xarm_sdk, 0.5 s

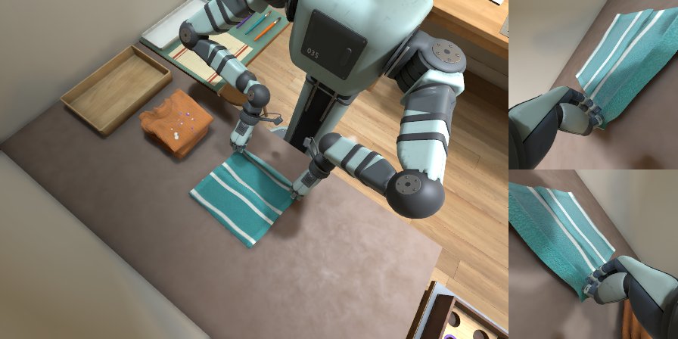R 337 -95 827, -1 2 -100, 100 4 -1, 1, tips 14 35 103, 17 49 106, 4 48 105, -11 42 102. L 339 143 827, -2 0 -100, -100 8 2, 1, tips 14 -36 102, 18 -50 105, 4 -49 104, -11 -45 103. Base. Camera 651 145 1616, -32 -18 -93, -63 78 7
right.set_servo_cartesian([336.9, -94.6, 826.8, -179.3, -1.2, 92.4])
right.set_gripper_position(12)
right.move_thumb(14.0, 34.9, 103.2)
right.move_index(16.9, 48.9, 105.6)
right.move_middle(3.9, 48.4, 105.5)
right.move_ring(-10.9, 41.8, 101.9)
left.set_servo_cartesian([339.0, 143.1, 827.0, 178.9, -0.1, -94.4])
left.set_gripper_position(13)
left.move_thumb(14.3, -36.0, 102.0)
left.move_index(17.9, -50.4, 105.1)
left.move_middle(3.9, -49.2, 104.3)
left.move_ring(-10.7, -45.1, 102.5)
base.move(0.0, 0.0, 0.0)

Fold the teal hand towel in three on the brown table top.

right.set_servo_cartesian([337.6, -93.5, 826.5, -179.3, -1.7, 92.4])
right.set_gripper_position(6)
right.move_thumb(14.8, 49.3, 96.7)
right.move_index(17.0, 37.1, 101.3)
right.move_middle(4.1, 41.5, 102.3)
right.move_ring(-10.9, 42.6, 101.9)
left.set_servo_cartesian([339.5, 143.2, 826.5, 178.9, -0.1, -94.4])
left.set_gripper_position(1)
left.move_thumb(14.8, -48.0, 96.9)
left.move_index(17.2, -39.5, 101.0)
left.move_middle(4.0, -45.4, 102.4)
left.move_ring(-10.8, -45.0, 102.5)
base.move(-0.1, -0.1, 0.0)
